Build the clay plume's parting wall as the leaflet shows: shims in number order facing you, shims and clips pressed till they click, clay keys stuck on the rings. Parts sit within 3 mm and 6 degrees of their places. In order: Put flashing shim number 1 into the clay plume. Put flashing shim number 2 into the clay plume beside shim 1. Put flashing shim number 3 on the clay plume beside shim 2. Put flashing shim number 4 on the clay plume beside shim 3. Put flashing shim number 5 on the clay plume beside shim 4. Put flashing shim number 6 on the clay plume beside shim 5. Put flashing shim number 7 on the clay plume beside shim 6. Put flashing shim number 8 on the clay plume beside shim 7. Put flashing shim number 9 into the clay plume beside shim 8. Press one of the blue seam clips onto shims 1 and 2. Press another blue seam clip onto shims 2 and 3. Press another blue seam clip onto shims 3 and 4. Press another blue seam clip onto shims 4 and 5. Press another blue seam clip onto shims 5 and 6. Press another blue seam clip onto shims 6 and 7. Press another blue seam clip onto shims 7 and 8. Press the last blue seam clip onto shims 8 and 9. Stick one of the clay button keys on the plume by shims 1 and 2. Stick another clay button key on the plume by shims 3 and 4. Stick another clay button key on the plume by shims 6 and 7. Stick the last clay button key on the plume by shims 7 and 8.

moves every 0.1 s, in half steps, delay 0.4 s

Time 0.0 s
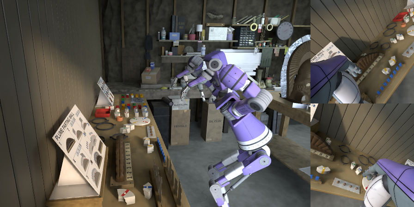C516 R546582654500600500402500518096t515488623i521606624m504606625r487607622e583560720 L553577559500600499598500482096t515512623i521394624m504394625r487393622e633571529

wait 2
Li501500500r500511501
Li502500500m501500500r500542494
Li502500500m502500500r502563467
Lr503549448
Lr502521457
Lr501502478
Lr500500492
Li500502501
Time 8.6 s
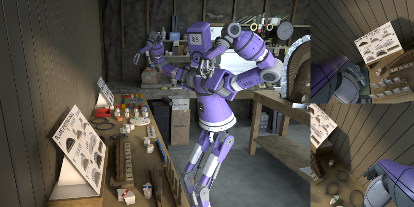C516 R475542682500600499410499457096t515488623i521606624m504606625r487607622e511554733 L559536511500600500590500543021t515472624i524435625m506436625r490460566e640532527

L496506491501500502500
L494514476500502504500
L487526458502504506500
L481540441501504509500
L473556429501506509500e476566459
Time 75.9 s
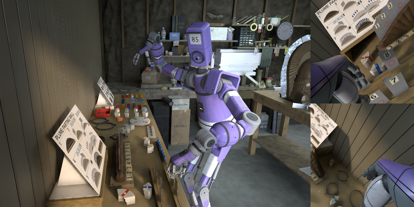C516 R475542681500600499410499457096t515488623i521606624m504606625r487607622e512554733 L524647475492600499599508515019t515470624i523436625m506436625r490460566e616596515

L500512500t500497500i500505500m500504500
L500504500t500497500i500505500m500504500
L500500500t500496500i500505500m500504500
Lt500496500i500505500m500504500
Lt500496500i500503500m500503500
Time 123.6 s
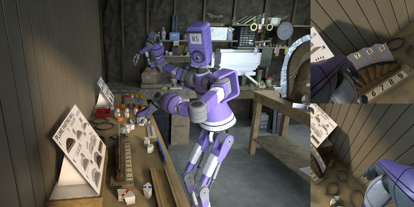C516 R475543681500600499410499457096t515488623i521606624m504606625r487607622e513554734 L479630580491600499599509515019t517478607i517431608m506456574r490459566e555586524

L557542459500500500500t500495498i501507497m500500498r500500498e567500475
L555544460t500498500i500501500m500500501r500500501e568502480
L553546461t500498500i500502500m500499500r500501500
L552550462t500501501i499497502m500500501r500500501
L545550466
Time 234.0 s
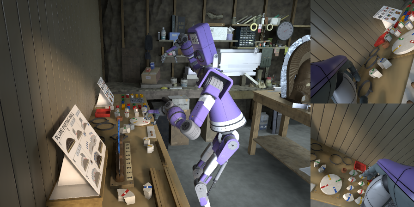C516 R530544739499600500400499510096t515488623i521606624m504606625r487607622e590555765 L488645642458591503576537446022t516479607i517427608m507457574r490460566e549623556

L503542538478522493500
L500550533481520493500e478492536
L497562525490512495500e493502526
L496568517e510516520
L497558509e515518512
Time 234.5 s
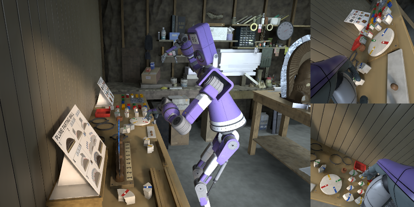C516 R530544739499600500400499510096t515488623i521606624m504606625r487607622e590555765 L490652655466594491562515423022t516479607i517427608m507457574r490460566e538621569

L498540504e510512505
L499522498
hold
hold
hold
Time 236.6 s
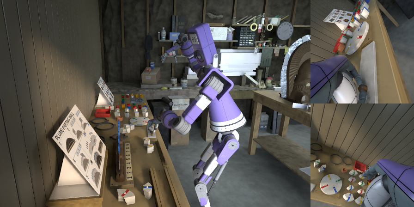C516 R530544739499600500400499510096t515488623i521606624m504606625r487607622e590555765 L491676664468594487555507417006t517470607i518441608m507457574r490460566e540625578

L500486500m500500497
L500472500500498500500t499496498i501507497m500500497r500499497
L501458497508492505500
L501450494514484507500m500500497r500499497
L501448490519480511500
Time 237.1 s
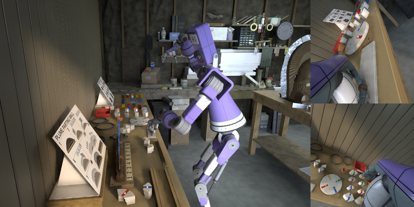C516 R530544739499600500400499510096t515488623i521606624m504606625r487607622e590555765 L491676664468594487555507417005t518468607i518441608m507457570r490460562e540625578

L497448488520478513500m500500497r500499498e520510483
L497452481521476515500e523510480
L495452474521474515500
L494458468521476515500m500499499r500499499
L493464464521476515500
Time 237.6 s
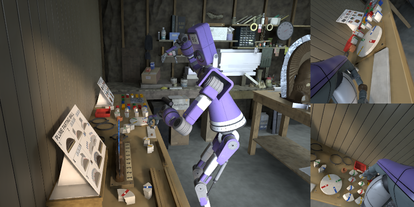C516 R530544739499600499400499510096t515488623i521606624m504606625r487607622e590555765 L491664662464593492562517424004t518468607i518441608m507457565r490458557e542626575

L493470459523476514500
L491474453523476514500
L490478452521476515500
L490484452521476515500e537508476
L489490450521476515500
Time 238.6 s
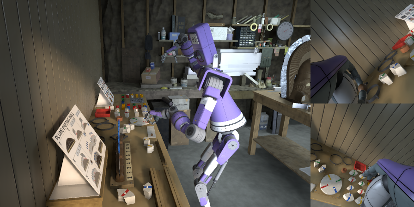C516 R530544739499600499400499510096t515488623i521606624m504606625r487607622e590555765 L486646642441580508577559474005t518468607i518441608m507456563r490457556e561632562

L489496450520476513500
L489496450520476513500
L489496450521476515500
L488496448523474514500
L486496449522474512500
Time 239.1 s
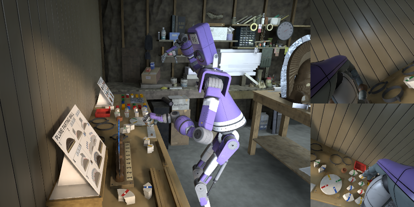C516 R530544739499600499400499510096t515488623i521606624m504606625r487607622e590555765 L482643627429570509570571506005t518468607i518441608m507456563r490457556e571634559

L487494451521476515500
L489496450521476515500e507504507
L488496448521476515500
L486496449523474514500
L487494451522474512500
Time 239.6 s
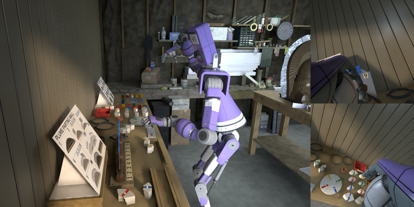C516 R530544739499600499400499510096t515488623i521606624m504606625r487607622e590555765 L478642613419559505556574537005t518468607i518441608m507456563r490457556e578636560

L487494451520476513500
L486496449521476515500
L486496452523476514500
L483494452523474514500e484504520
L480494451522474512500e477504520
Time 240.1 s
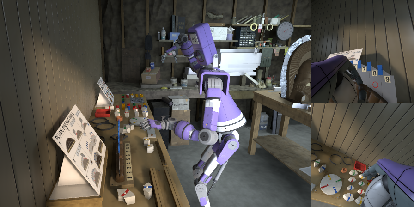C516 R530544739499600500400499510096t515488623i521606624m504606625r487607622e590555765 L474640599412547497535569563005t518468607i518441608m507456563r490457556e579638563

L477496453522474512500
L473498455523476514500
L469496460521476515500
L466498462520476513500
L460498464519476511500
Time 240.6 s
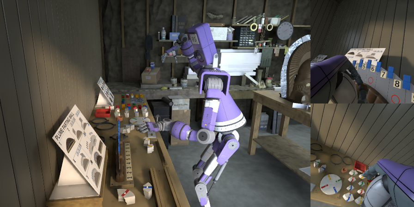C516 R530544739499600500400499510096t515488623i521606624m504606625r487607622e590555765 L470638584408537485510556582005t518468607i518441608m507456563r490457556e577639568

L453498468514484507500
L447500473507494503500
L454502480503498501500
L464500488
L481500496
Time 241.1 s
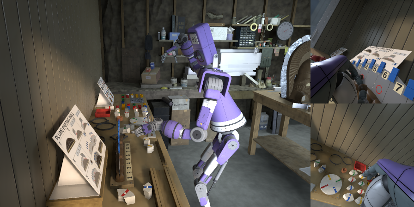C516 R530544739499600500400499510096t515488623i521606624m504606625r487607622e590555765 L461638572409530471483537591005t518468607i518441608m507456563r490457556e567639577

hold
hold
L494500499i502508496m500499500
L491500497t500495497i502509495
L488500496
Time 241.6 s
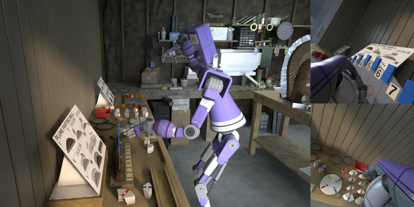C516 R530544739499600500400499510096t515488623i521606624m504606625r487607622e590555765 L450638568410530469480534592005t518468607i518441608m507456563r490457556e557636580

L488502496
L486500497
L486500497
L489500498
L493500500
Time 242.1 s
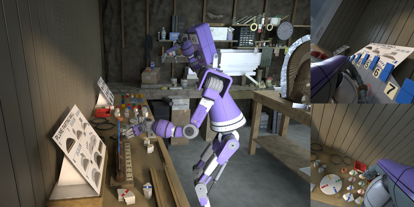C516 R530544739499600500400499510096t515488623i521606624m504606625r487607622e590555765 L448638567410530469480534592005t518468607i519441608m507455563r490457556e556636580

hold
L494500499
hold
hold
Lt500497499i500505498
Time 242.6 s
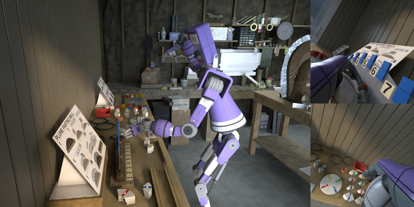C516 R530544739499600499400499510096t515488623i521606624m504606625r487607622e590555765 L445638567410530469480534592005t517468607i518441608m507455563r490457556e553635581

L497500499t501500500i500501500
Lt500501500i500499500
Lt500502500i500498500
Lt500503501i500498500
Lt500504501i500497500
Lt499509501i499491500m500501504r500502504
L500502500t499513500i499490500m500502507r500503506
L517502504t499512500m500502508r500503507e512504490
L533500507499502498500t500508499m500500506r500501506
L548500512496504498500t500499500m500500504
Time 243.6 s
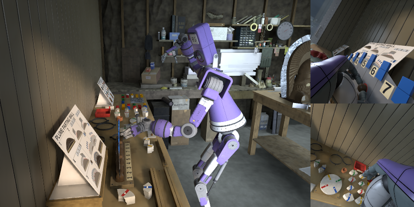C516 R530544739499600500400499510096t515488623i521606624m504606625r487607622e590555765 L445638566410530469480534592009t517470607i518438608m507455563r490457556e553635581

L553500516492508495500t500496500i499499500
L551502520485516491500t500496500r500500501
L543502522480522487500
L538502525477524486500
L535502528477524486500
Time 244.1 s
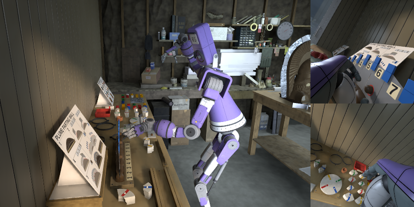C516 R530544739499600499400499510096t515488623i521606624m504606625r487607622e590555765 L452638568409530470482535592026t516483607i517428608m507457573r490460565e559637578

L530502531477526486500
L528502532477526486500
L526504536478524488500e522488460
L524504537478524488500
L521502539477526486500
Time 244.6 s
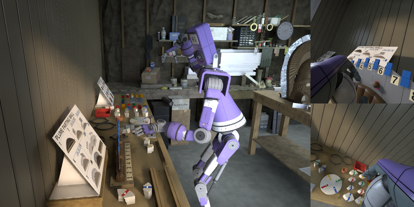C516 R530544739499600499400499510096t515488623i521606624m504606625r487607622e590555765 L464638575409537482504553585022t516479607i516427608m507457574r490460566e573638568

L519502540479526485500
L517502541477526486500
L517504541477524486500
L516504542477524486500
L513502542479526485500e491482472
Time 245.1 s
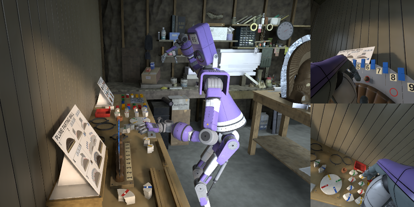C516 R530544739499600499400499510096t515488623i521606624m504606625r487607622e590555765 L471639585411546495531567567022t516479607i516427608m507457574r490460566e579635558

L513500542479526485500e487480473
L513502542477526486500e486482478
L514502543477526486500e484484482
L514502543479524485500e480484484
L514502543479524485500e476484485
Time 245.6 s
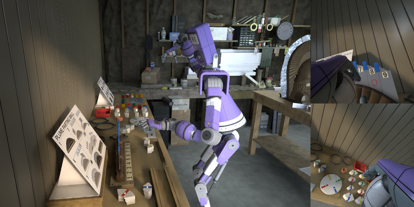C516 R530544739499600499400499510096t515488623i521606624m504606625r487607622e590555765 L475641598418557504553574542022t516479607i516427608m507457574r490460566e580631551

L514502543477526486500
L514502543477526486500
L513502542479526485500
L513502542479524485500
L512502545477524486500
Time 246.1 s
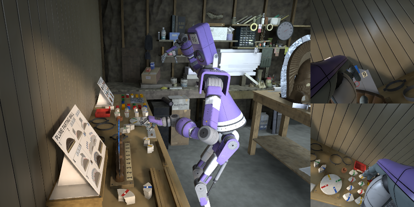C516 R530544739499600500400499510096t515488623i521606624m504606625r487607622e590555765 L480642610428569508569571511022t516479607i516427608m507457574r490460566e575627546

L513504546477526486500
L514504543479526485500
L511506543479524485500e451484508
L511508543479524485500
L511512543477526484500
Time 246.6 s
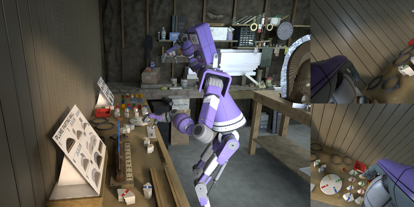C516 R530544739499600500400499510096t515488623i521606624m504606625r487607622e590555765 L484643622440579507577560478022t516479607i516427608m507457574r490460566e566624545

L510516541477526484500
L510520541477526486500
L509524540477524486500
L506530534479524485500
L505534530479524485500
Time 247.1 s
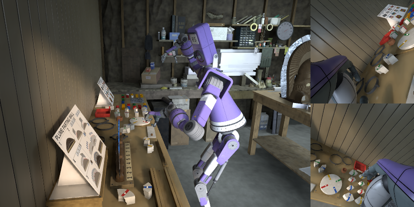C516 R530544739499600500400499510096t515488623i521606624m504606625r487607622e590555765 L488645634452588502575542448022t516479607i516427608m507457574r490460566e553621549

L504536524479524485500
L502542522479524485500
L500554519487516492500
L499562513496506498500
L497554507e506512513
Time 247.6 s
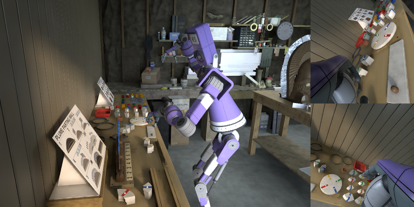C516 R530544739499600500400499510096t515488623i521606624m504606625r487607622e590555765 L490653644463593492564518425022t516479607i516427608m507457574r490460566e543618557

L497540502500500500500
L498520501
hold
hold
hold
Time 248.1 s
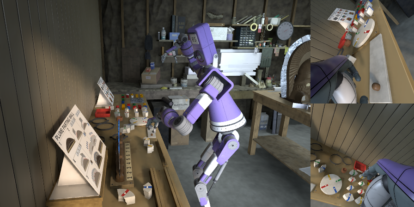C516 R530544739499600500400499510096t515488623i521606624m504606625r487607622e590555765 L491668648468594485555506417022t516479607i516427608m507457574r490460566e540620563

hold
hold
L499500498
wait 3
L505508508t501497500i501505500
L511518517
L509524513t501496500i501505500
L503522505t500497500i500505500
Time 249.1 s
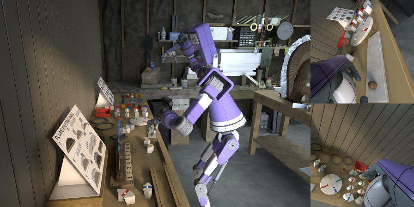C516 R530544739499600500400499510096t515488623i521606624m504606625r487607622e590555765 L490670648468594486555506417022t516479607i516427608m507457574r490460566e541620563

L501516502i500505500
L501508502t500498500i500505500
Lt501497500i501505500
L500502500t501496500i501505500
Lt500496500i501505500
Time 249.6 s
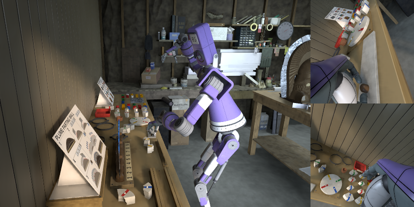C516 R530544739499600500400499510096t515488623i521606624m504606625r487607622e590555765 L492675650468594485555506417015t517475607i517433608m507457574r490460566e542623565

Lt500496500i500501500
Lt500499499i500501499
Lt500499498i500504498
Lt500497498i501506497m500500497r500500497
Lt500496498i501506497
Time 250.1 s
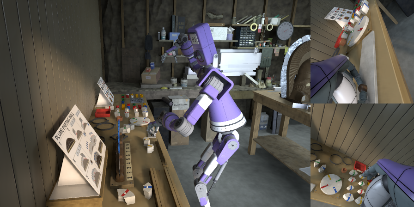C516 R530544739499600500400499510096t515488623i521606624m504606625r487607622e590555765 L492676651468594486555506417006t518470607i518441609m507457574r490460566e542623566

Lt500495498i501507497m500500497r500500497
L500498500m500500497r500500497
L500486500m500500497
L500472500503498501500m500500497r500499497
L500462500510490505500
L501460497517482511500m500500497r500499497
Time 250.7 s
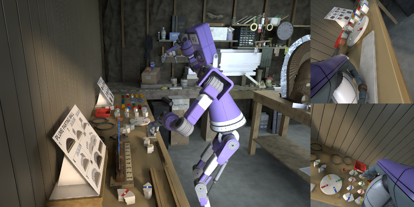C516 R530544739499600500400499510096t515488623i521606624m504606625r487607622e590555765 L492676650468594486555506417005t518469607i518441608m507457571r490460563e542623566

L501460494519478514500
L499460491523474516500
L497460488523474516500m500499498r500499499e533516488
L495462484521476515500
L494464483521476515500
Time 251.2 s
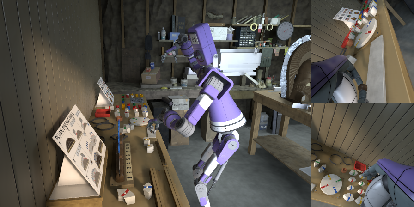C516 R530544739499600499400499510096t515488623i521606624m504606625r487607622e590555765 L492668650466593490560514422004t518468607i518441608m507457566r490459558e544624564

L491468479523476516500
L490470478523476516500
L490472473521476515500
L488476470521476515500
L487480468520476516500
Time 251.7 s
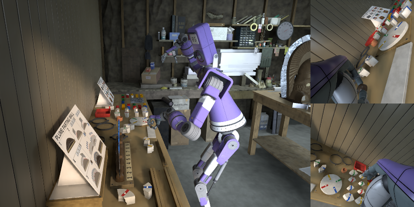C516 R530544739499600499400499510096t515488623i521606624m504606625r487607622e590555765 L490657647454589500573538443005t518468607i518441608m507456563r490458557e553628561

L487484468520476516500e531510499
L485486467523476516500e529510500
L484492465521476515500
L482494464521476515500
L482494464523474516500
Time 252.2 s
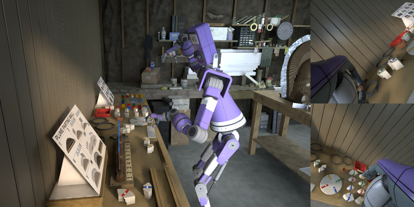C516 R530544739499600499400499510096t515488623i521606624m504606625r487607622e590555765 L487649639441581506576558471005t518468607i518441608m507456563r490458557e563632560

L483498463521476515500
L484498465521476515500
L483498463521474515500
L483498463521474515500e509508518
L483498463523476516500
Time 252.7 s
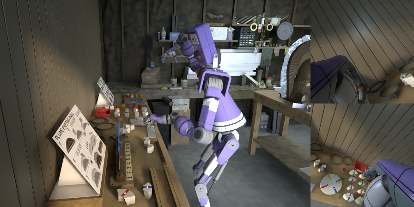C516 R530544739499600499400499510096t515488623i521606624m504606625r487607622e590555765 L482646630430571507571570499005t518468607i518441608m507456563r490458557e571635561

L482498464523476516500
L482500464521476515500
L482498464521476515500
L480498465521474515500
L479498468520474513500
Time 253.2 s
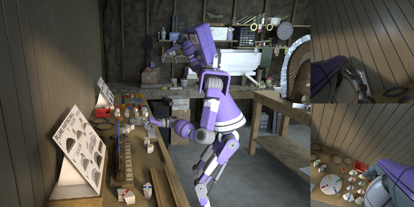C516 R530544739499600499400499510096t515488623i521606624m504606625r487607622e590555765 L477645619419558503556576532005t518468607i518441608m507456563r490458557e575638565

L479498468520476513500
L477498468521476515500
L475498469521476515500
L473500470521476515500
L472500471521474515500
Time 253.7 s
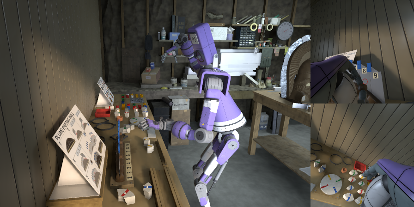C516 R530544739499600500400499510096t515488623i521606624m504606625r487607622e590555765 L471644609412546494534573559005t518468607i518441608m507456563r490458557e575640573

L468500473523474514500
L466500474521476515500
L466500477521476515500
L464500481520476513500
L459500481517482511500
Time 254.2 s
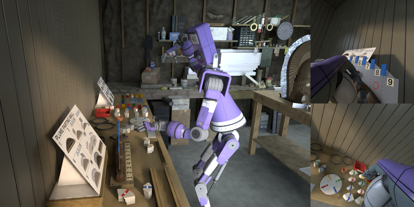C516 R530544739499600500400499510096t515488623i521606624m504606625r487607622e590555765 L464644600409536482509562578005t518468607i518441608m507456563r490458557e569641583

L456502483512488507500
L458502487507494503500
L465500490503498501500
L481500496
L494500499
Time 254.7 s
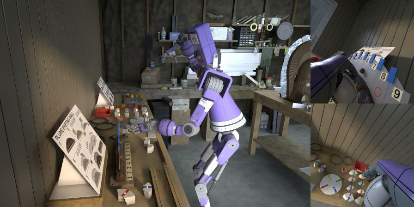C516 R530544739499600500400499510096t515488623i521606624m504606625r487607622e590555765 L454644593410529469484545588005t518468607i518441608m507456563r490458557e557637594

hold
hold
L494502499t500495497i502509496m500499499r500499499
L489502498
L486502497
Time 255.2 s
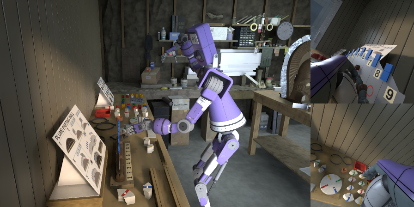C516 R530544739499600500400499510096t515488623i521606624m504606625r487607622e590555765 L446644591410528467480542589005t518468607i518441608m507456563r490458557e550633597

L487502499i501509495
L487500499
L488500496
L491500497
L492500498
